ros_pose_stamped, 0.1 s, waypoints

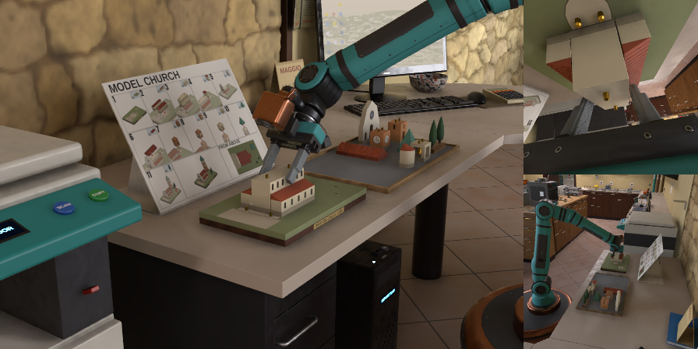R 718 24 91, 39 59 -71, -84 55 0, 55. Camera 693 1395 535, 4 -95 -31, -100 -4 -1
pose: {position: {x: 0.7175, y: 0.0243, z: 0.0910}, orientation: {x: -0.438, y: 0.813, z: 0.183, w: 0.336}}
gripper: {position: 0.0548}

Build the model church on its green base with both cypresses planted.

pose: {position: {x: 0.6990, y: 0.0065, z: 0.1328}, orientation: {x: -0.435, y: 0.815, z: 0.181, w: 0.337}}
gripper: {position: 0.0558}
